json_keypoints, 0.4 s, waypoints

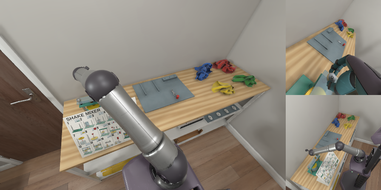R 619 136 229, 0 -1 -100, 5 -100 1, 20, tips 16 29 124, 24 63 125, 6 65 124, -11 43 56, -22 41 51. Base. Camera 16 127 832, 61 -25 -75, -37 -93 0
{"arm": {"points": [619.0, 137.6, 348.5, 618.4, 156.3, 228.4, 620.4, 116.7, 228.7], "thumb": [15.5, 29.4, 123.9], "index": [23.8, 63.3, 124.9], "middle": [6.0, 64.7, 124.4], "ring": [-10.5, 42.6, 55.9], "little": [-21.9, 41.4, 51.1]}, "base": [0.0, 0.0, 0.000]}

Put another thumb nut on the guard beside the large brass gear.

{"arm": {"points": [618.6, 136.7, 350.3, 597.0, 147.5, 230.1, 641.5, 123.5, 230.6], "thumb": [14.9, 23.3, 124.1], "index": [23.7, 69.9, 125.0], "middle": [6.0, 70.0, 124.5], "ring": [-10.6, 41.7, 56.8], "little": [-21.7, 40.9, 52.1]}, "base": [0.0, 0.1, 0.000]}
